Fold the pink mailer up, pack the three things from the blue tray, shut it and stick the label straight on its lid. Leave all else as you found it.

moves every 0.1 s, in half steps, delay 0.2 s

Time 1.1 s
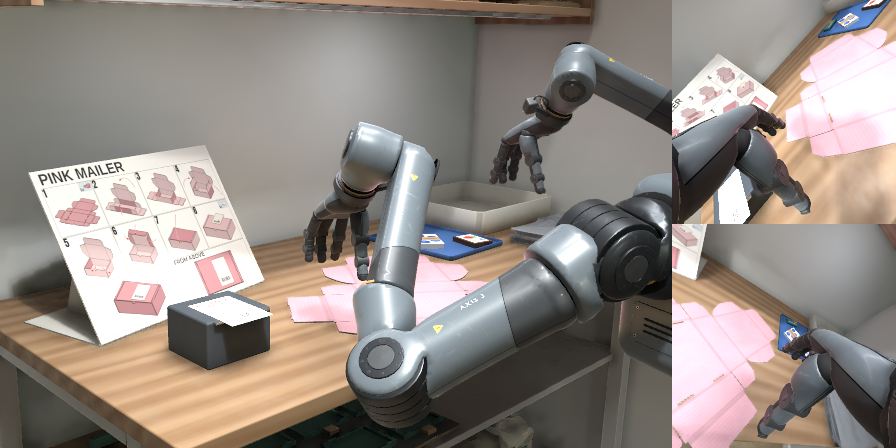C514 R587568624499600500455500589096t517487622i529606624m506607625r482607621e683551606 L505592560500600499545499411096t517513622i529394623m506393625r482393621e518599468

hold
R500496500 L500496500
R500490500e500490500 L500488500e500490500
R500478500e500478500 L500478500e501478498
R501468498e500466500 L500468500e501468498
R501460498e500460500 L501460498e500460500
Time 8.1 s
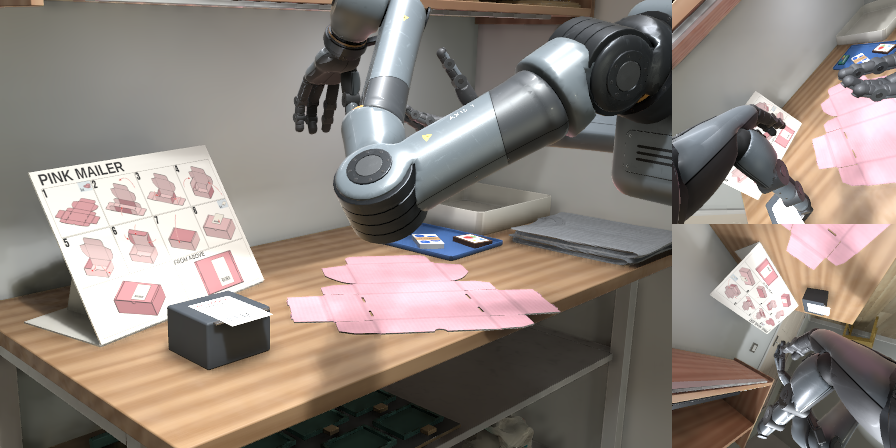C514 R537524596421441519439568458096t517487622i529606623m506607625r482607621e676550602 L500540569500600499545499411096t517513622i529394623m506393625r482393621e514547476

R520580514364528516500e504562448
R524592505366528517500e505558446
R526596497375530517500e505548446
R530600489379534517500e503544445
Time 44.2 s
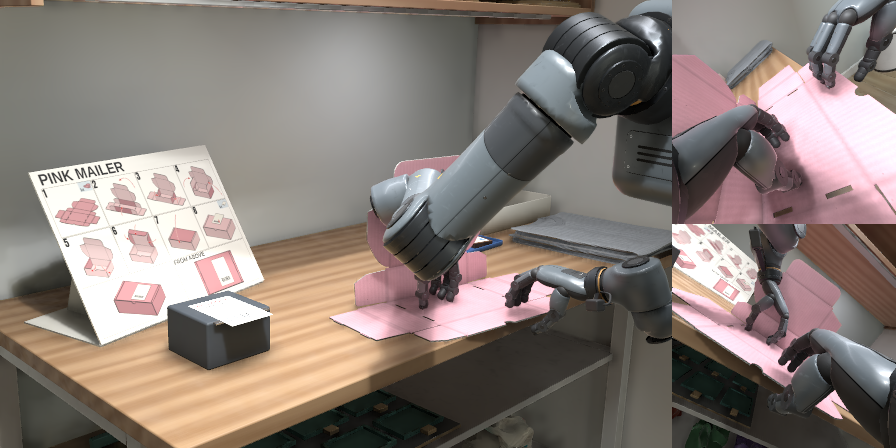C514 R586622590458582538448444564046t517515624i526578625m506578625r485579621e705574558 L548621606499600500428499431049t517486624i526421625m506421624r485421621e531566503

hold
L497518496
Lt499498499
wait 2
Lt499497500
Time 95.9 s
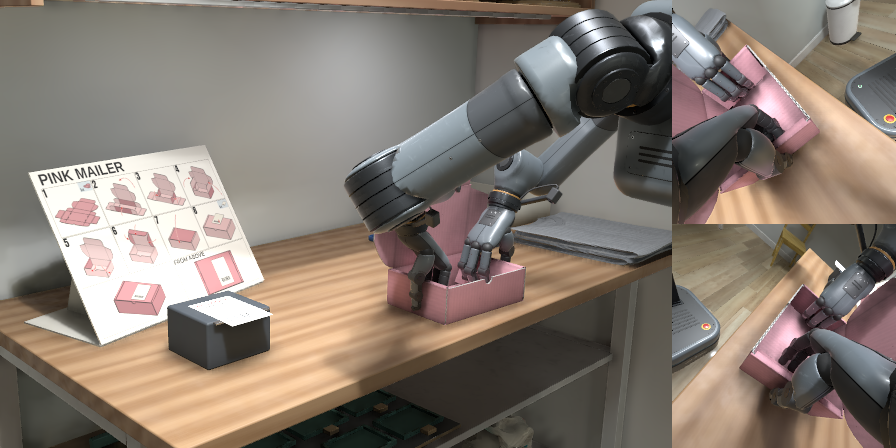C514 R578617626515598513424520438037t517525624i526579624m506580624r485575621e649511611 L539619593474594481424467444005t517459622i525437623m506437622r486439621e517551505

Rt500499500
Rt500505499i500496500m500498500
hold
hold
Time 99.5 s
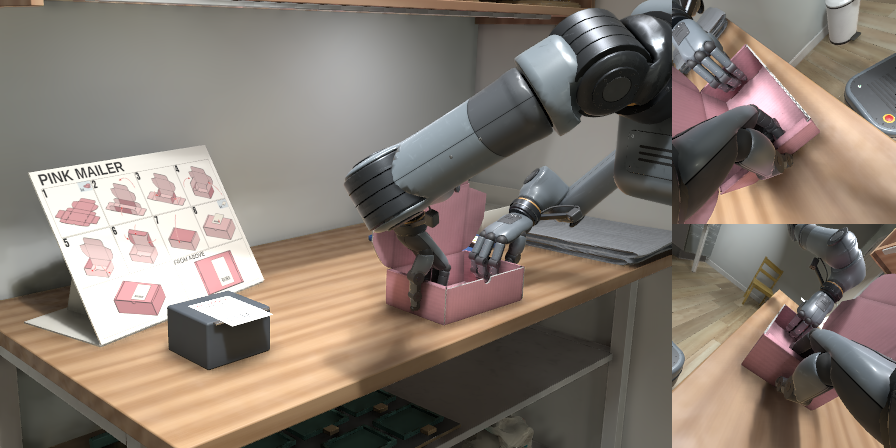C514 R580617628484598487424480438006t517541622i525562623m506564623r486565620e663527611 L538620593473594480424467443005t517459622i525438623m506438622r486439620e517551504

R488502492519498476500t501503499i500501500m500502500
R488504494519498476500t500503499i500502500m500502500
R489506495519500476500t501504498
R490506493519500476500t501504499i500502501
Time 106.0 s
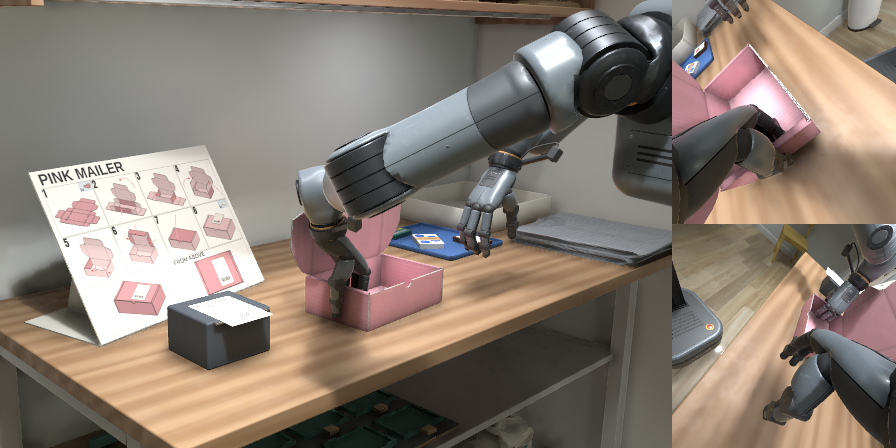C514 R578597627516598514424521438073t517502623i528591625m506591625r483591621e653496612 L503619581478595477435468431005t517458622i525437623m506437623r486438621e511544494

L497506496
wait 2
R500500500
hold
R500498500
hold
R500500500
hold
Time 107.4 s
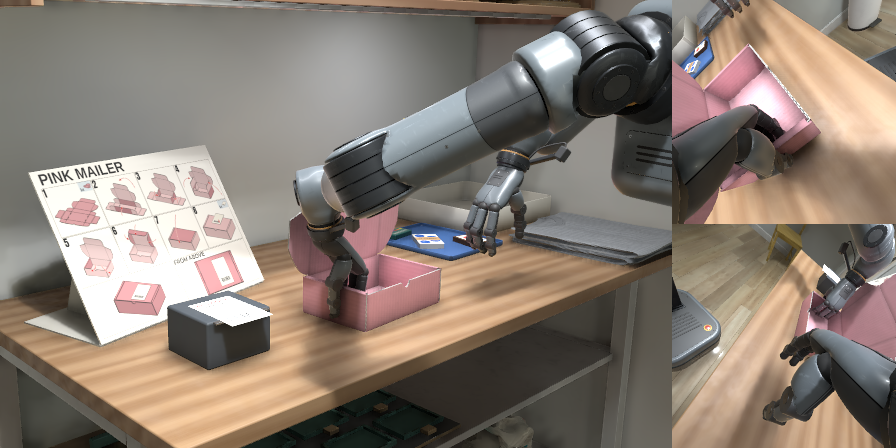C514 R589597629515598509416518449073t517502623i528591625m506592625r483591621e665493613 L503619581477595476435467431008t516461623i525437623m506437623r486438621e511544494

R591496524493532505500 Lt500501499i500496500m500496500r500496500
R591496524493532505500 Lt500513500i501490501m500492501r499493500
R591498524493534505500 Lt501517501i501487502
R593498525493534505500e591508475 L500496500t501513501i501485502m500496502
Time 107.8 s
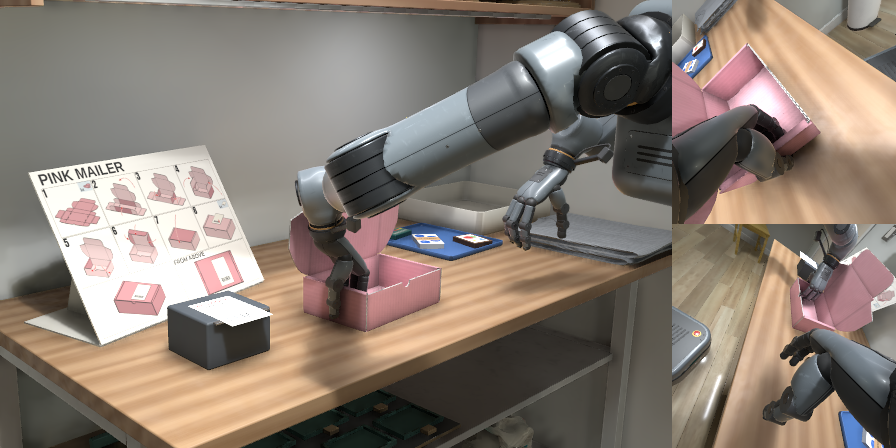C514 R609596634512599500405511471073t517502623i528591625m506592625r483591621e687493612 L503620581477594476435467432014t516464622i525434623m506432623r486434621e511545494

R592498526493534505500e588508468 L502488501t500506501i501485502m500497502r500498500
R592500526494534504500e575504466 L500466500i501487501m500500501
R590498526494532504500 L500430500m500501500
R591498524493532505500 L512412495502500496500i500504500m500502500
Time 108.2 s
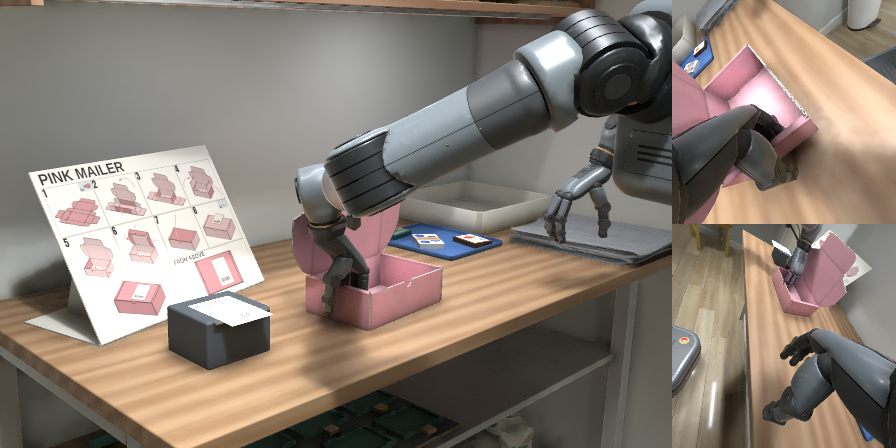C514 R629596640506600493400506496073t517502623i528591625m506592625r483591621e706494605 L503616581477594476435467432038t517477624i527418625m506427625r485429621e511543493

R594498523493534505500 L533422483503498490500i499509500
R594498523495534506500 L556448470505496485500i499511500
R591498524495534506500 L574476461507494481500i499508500
R581498521494530504500 L585490456506492479500i500505500
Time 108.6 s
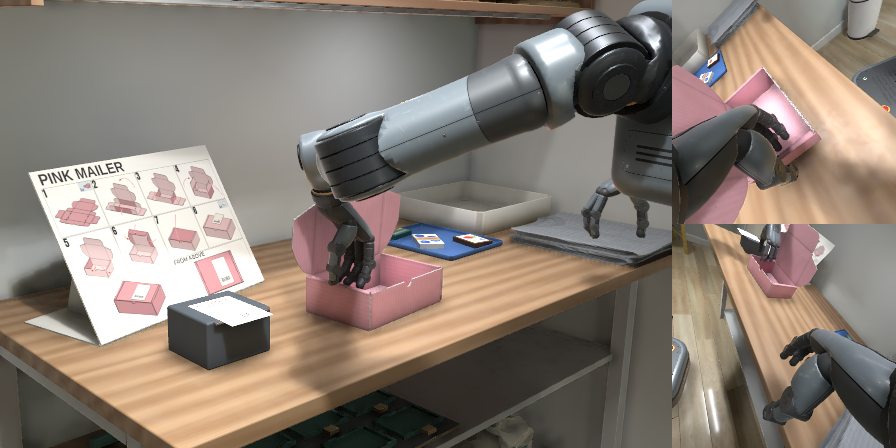C514 R646595644500599488402502518073t517502623i528591625m506592625r483591621e719495596 L508601579482596478434471430035t517477624i526423625m506429625r485429621e508537486

R562498516496522503500 L587494457507492477500
R541500512497514501500 L587494457508492475500e507484441
R521500506497508501500 L587494457507492477500
R508500502 L578494461506492479500
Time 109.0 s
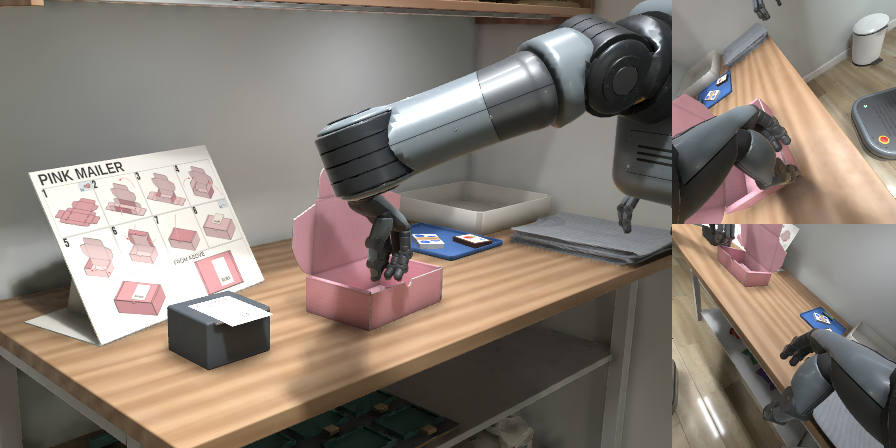C514 R662595648494599485407500537073t517502623i528591625m506592625r483591621e725494590 L527598570498599483435486425032t517477624i526429625m506429625r485429621e509535472

L558496469506494483500
L538496479504496488500
L519498489
L508500497
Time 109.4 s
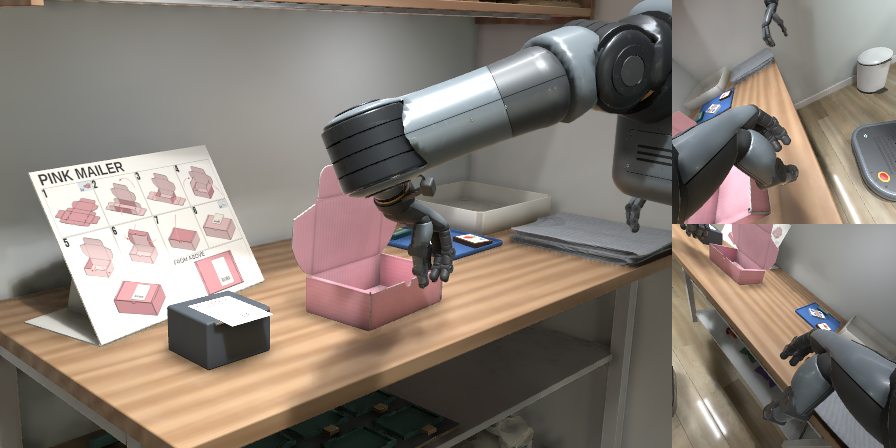C514 R664595648493598484408500539073t517502623i528591625m506592625r483591621e726494590 L542597562512599488438498422032t517477624i526429625m506429625r485429621e511532463

hold
L500500500501500498500
hold
hold
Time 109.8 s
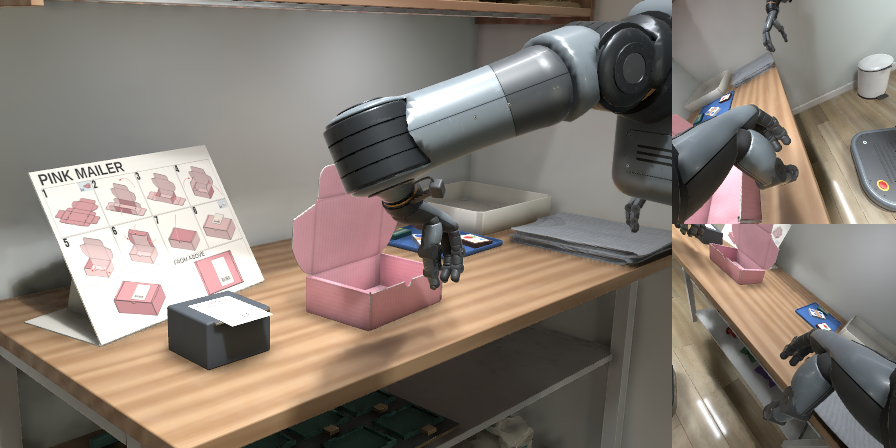C514 R664595649493598484408500539073t517502623i528591625m506592625r483591621e726494590 L544597562513598488438499421032t517477624i526429625m506429625r485429621e511532463

hold
B501500500
B508500503
B522500509
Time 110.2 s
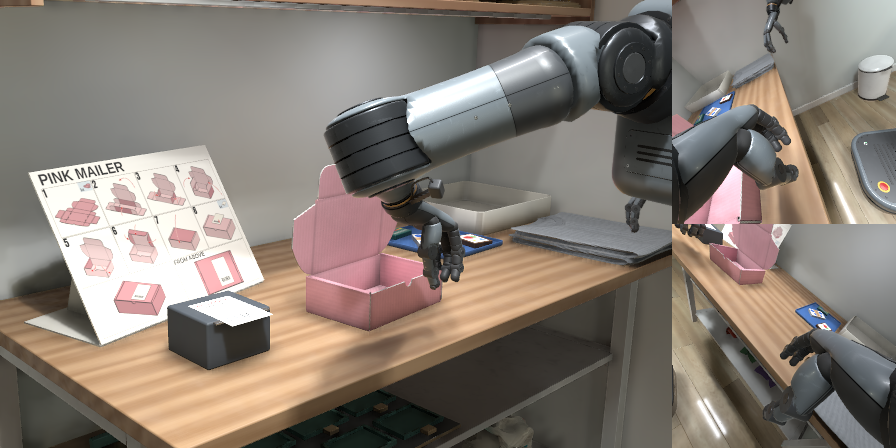C514 R664595649493598484408500539073t517502623i528591625m506592625r483591621e726494590 L544597562514598489438500421032t517477624i526429625m506429625r485429621e511532463

B538501515
B549501519
B555501521
B556501520
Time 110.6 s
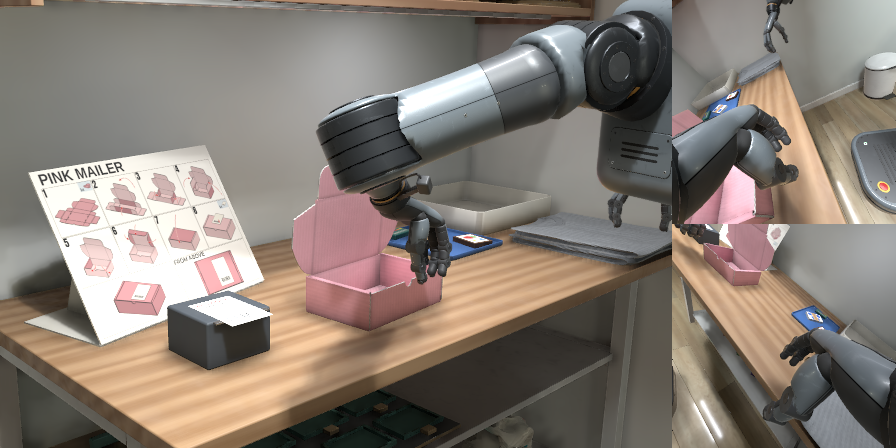C514 R649595665494598484406500535073t517502623i528591625m506592625r483591621e715494606 L533597573514598490442500419032t517477624i526429625m506429625r485429621e506532471

B552501519
B542501515
B528500510
B514500504
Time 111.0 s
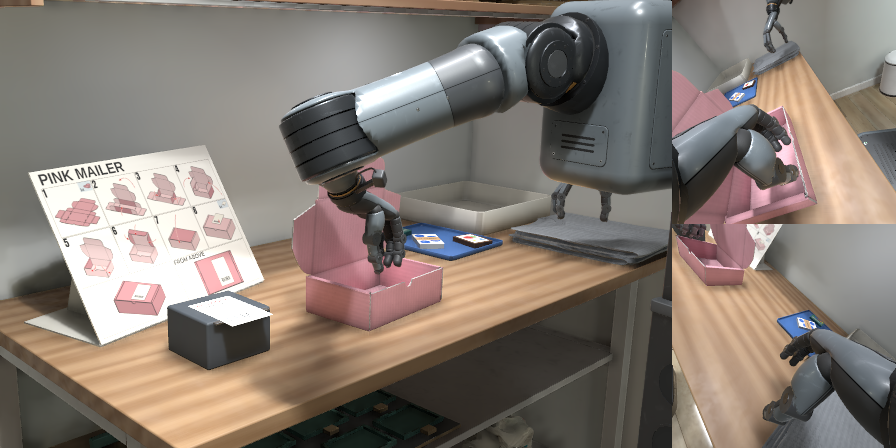C514 R629595685495598483404501530073t517502623i528591625m506592625r483591621e698494630 L518597586515598490446500416032t517477624i526429625m506429625r485429621e497532483

B503500506
B499500518
R502496496502500501500 L503498495 B499500535
R493500501 B500500551
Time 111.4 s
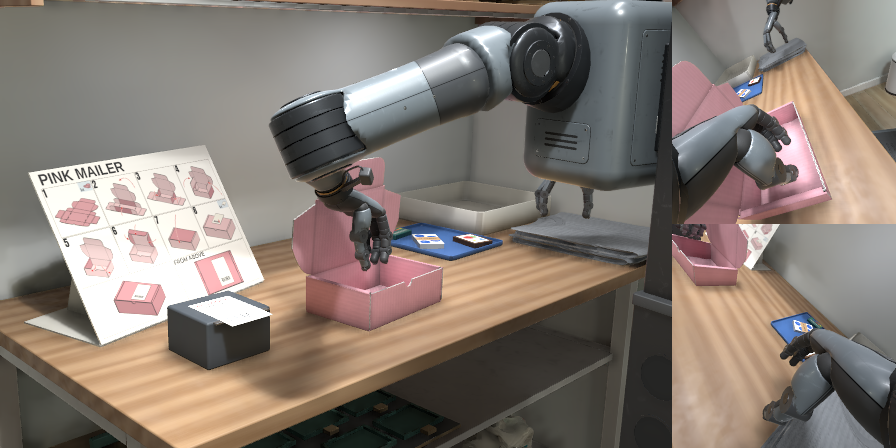C514 R624595686495598483404500527073t517502623i528591625m506592625r483591621e694494635 L516597584515598491449500414032t517477624i526429625m506429625r485429621e496532483

L493504501 B500500562
B500500569
B500500572
R502498496 B500500572
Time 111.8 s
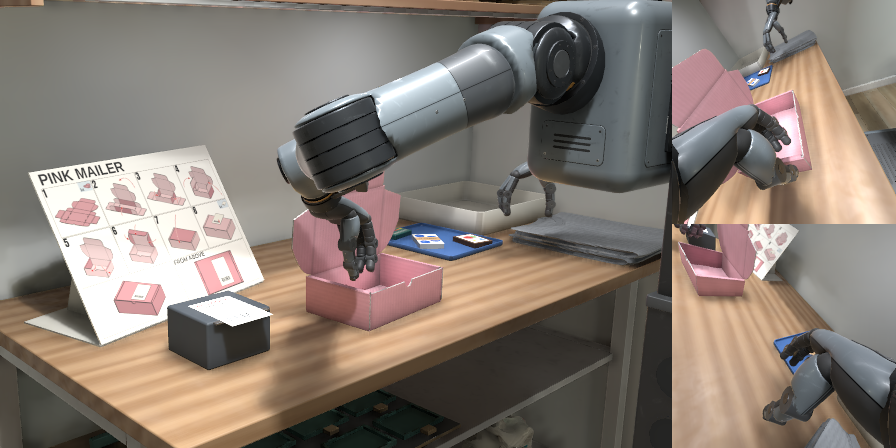C514 R598595686498598483401500511073t517502623i528591625m506592625r483591621e675494648 L508597568517598493464500407032t517477624i526429625m506429625r485429621e507532463

B500500569
L500500500 B500500563
R499500502 B500500552
B500500539
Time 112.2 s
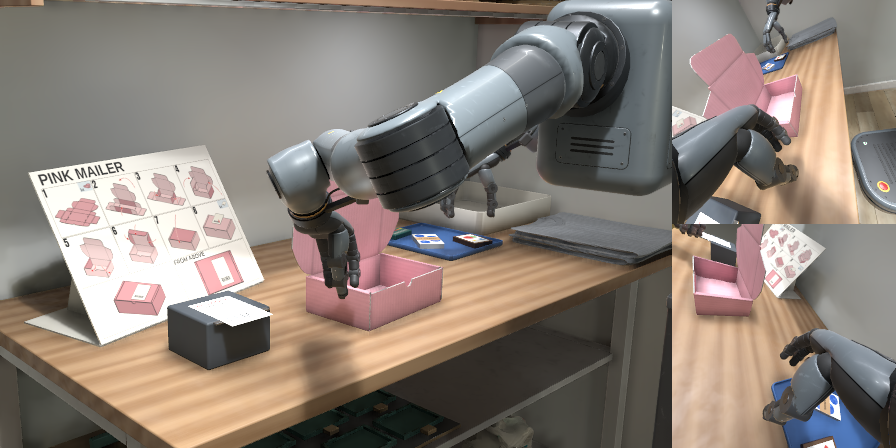C514 R567595679502598483401500490073t517502623i528591625m506592625r483591621e649494658 L504597544518598497484500401032t517477624i526429625m506429625r485429621e523532443

R504498500 B500500524
R506500501 L503498504 B500500509
hold
hold
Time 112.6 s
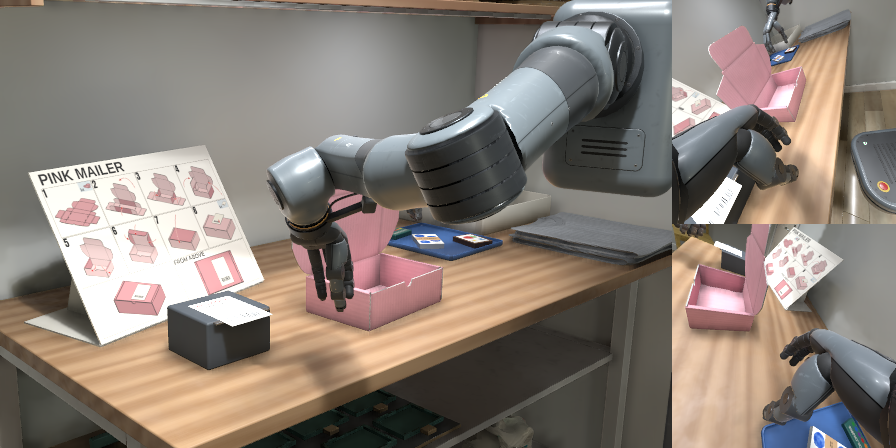C514 R555595674503599483402500482073t517502623i528591625m506592625r483591621e639494660 L503597535518598499492500400032t517477624i526429625m506429625r485429621e531532435

hold
R500498500
hold
L500500500
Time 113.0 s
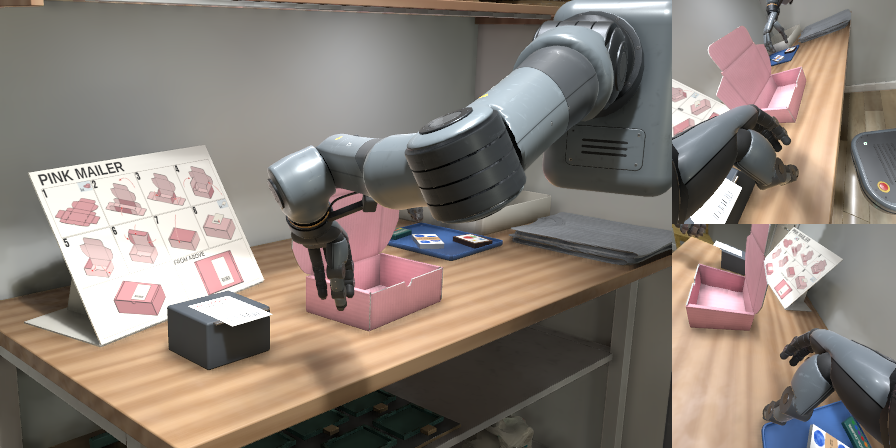C514 R556595675503598483402500482073t517502623i528591625m506592625r483591621e639494660 L503597536518598498492500400032t517477624i526429625m506429625r485429621e531532436

hold
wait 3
R496498504502500501500
R487498512506498505500
R478496518509496509500
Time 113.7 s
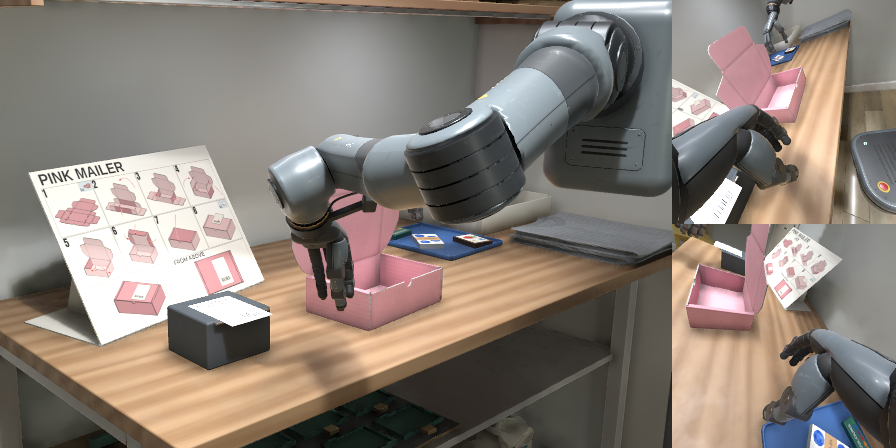C514 R555595675503599483402500482073t517502623i528591625m506592625r483591621e639494660 L503597536518598498492500400032t517477624i526429625m506429625r485429621e531532436

R469494525512496513500
R461492532517496515500
R455492540520494517500
R450490546524494519500
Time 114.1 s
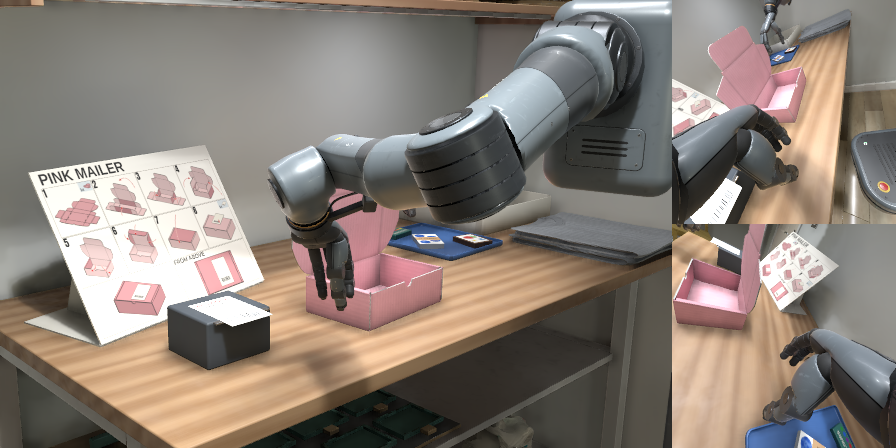C514 R550594680496599491402494479073t517502623i528591625m506592625r483591621e637496661 L503597536518598498492500400032t517477624i526429625m506429625r485429621e531532436

R446488553529496519500e481516506
R445488560533496519500e479514505
R443488563535496520500e479520505
R448490568537498516500e479526505
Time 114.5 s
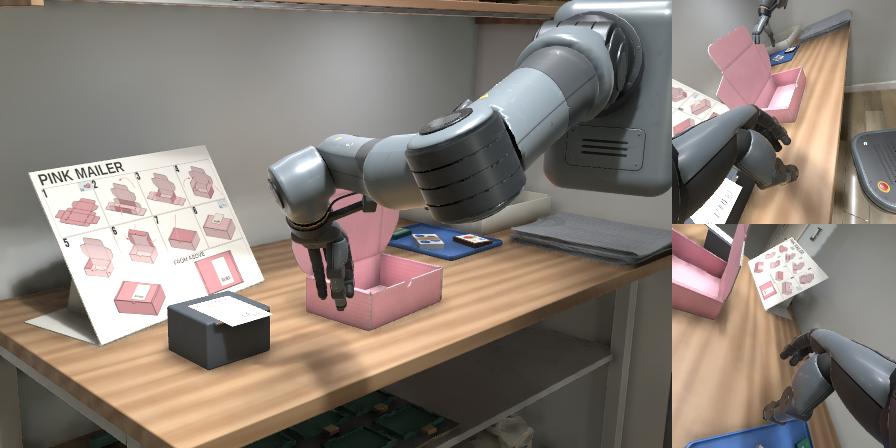C514 R538591691482598509405485473073t517502623i528591625m506592625r483591621e633500662 L503597536518598498492500400032t517477624i526429625m506429625r485429621e531532436

R453492570538500513500e482530504
R462498570538502510500e480530503
R473504571536504505500e482536504
R481510569534506499500e484540501
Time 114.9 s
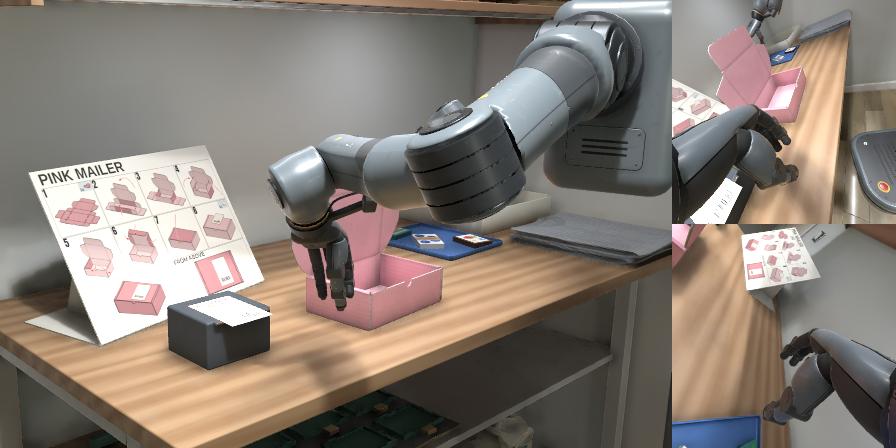C514 R527589707472589534407483468073t517502623i528591625m506592625r483591621e628506663 L503597536518598498492500400032t517477624i526429625m506429625r485429621e531532436

R492520565531508496500e487544500
R504530558527506491500e487544498
R515542550523506485500e486542497
R522546545518506482500e491548495
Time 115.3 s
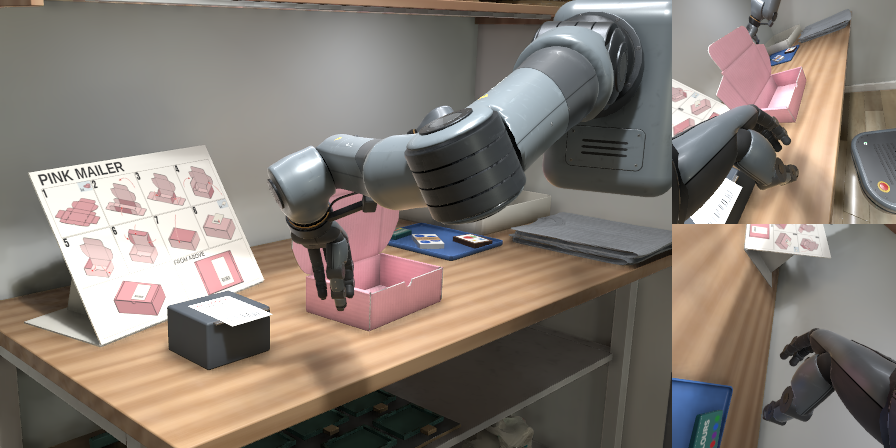C514 R524592722474579555405491469073t517502623i528591625m506592625r483591621e624514663 L503597536518598498492500400032t517477624i526429625m506429625r485429621e531532436

R533550537508508479500e494548495
R548558524494512477500e496548494
R554548518482516478500e500544491
R556534508471518483500e501536494
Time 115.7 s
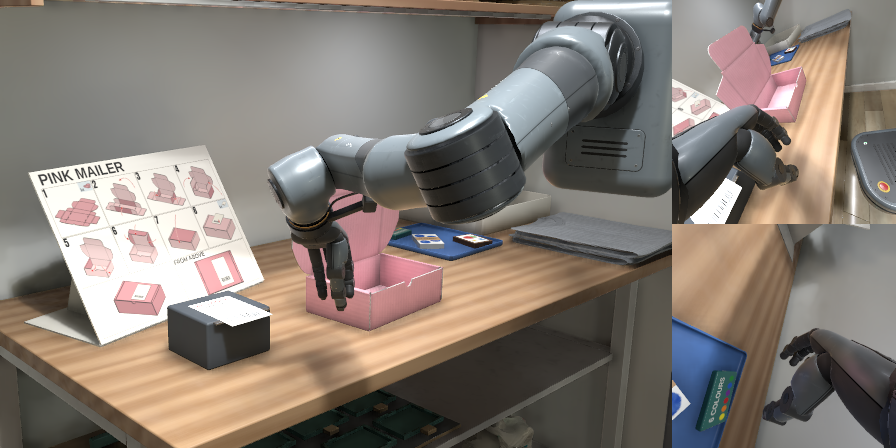C514 R532604732491578562403509476073t517502623i528591625m506592625r483591621e623523662 L503597536518598498492500400032t517477624i526429625m506429625r485429621e531532436

R554520500463518488500e504524493
R549506491461516494500e507518495
R545496487461514498500e509514496
R540492482462512501500e508510497
